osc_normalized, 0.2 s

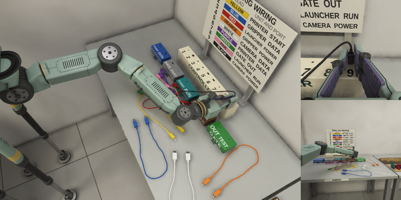R 1025 -245 115, 98 11 -14, 11 -99 2, 13. Base. Camera 523 -655 896, 19 54 -82, 94 -33 0

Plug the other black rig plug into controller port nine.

[0.001, 0.000, -0.005, 0.000, 0.000, 0.000, 0.57, 0.000, 0.000, 0.000]
